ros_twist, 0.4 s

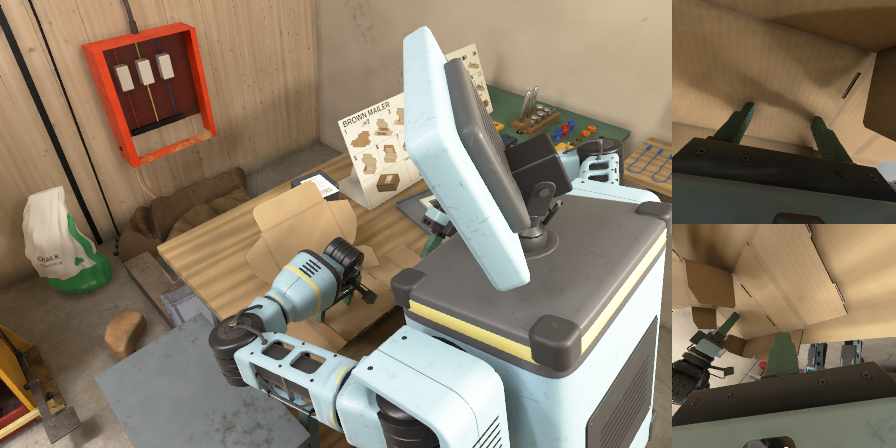R 375 -245 927, 3 65 -76, -41 -68 -60, 0. L 448 20 866, 17 0 -98, 3 100 0, 80. Base. Camera -103 518 1760, 57 -52 -64, -69 -73 -1

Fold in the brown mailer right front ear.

right_twist: {linear: {x: -0.129, y: -0.007, z: -0.079}, angular: {x: 0.20, y: 0.04, z: -0.04}}
right_gripper: {position: 0.000}
left_twist: {linear: {x: 0.000, y: 0.000, z: 0.000}, angular: {x: 0.00, y: 0.00, z: 0.00}}
left_gripper: {position: 0.080}
cmd_vel: {linear: {x: 0.000, y: 0.000}, angular: {z: 0.000}}
